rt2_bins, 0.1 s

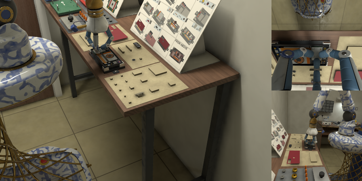R 391 64 830, 0 -1 -100, 50 86 -1, 15, tips 0 -17 133, 13 8 132, -13 7 132. Base. Camera 36 -980 1436, 36 72 -60, 89 -45 -2

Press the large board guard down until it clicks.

0 128 128 128 128 128 128 241 128 129 128 127 127 128 129 128 128 128 128 128
